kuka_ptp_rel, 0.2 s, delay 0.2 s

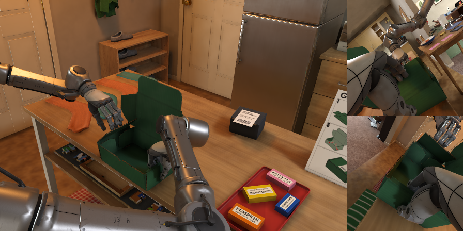R joints 50 43 -48 96 88 -68 -40, 631 -118 32, 0 0 -100, 0 100 0, 5, tips 17 41 133, 25 62 136, 6 62 133, -11 62 132. L joints 59 56 -77 75 -21 55 78, 634 138 104, -1 -48 -88, 3 88 -48, 63, tips 12 -11 134, 25 -91 135, 7 -90 135, -11 -91 132. Torso joints 739. Base. Camera 65 -634 700, 67 55 -50, 65 -76 3

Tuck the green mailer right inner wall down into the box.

R: GRIP(0.6)
L: PTP_REL {A1 2.65, A2 -1.37, A3 -3.66, A4 -0.11, A5 -3.41, A6 -3.03, A7 3.10}
L: GRIP(63.3)
